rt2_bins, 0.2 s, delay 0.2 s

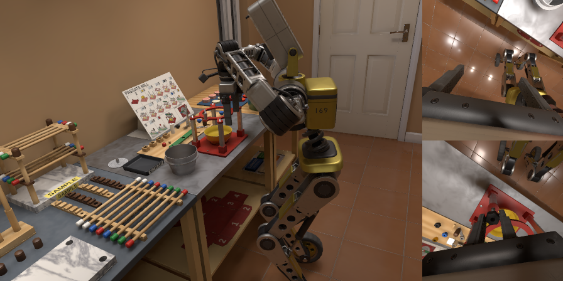R 286 -208 216, 0 0 -100, -43 90 0, 27. L 239 299 326, 0 0 -100, -8 -100 0, 110. Base. Camera 81 1287 709, 21 -88 -43, -98 -19 -10

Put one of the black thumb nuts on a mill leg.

0 128 129 120 128 128 128 253 128 128 128 128 128 128 0 128 128 128
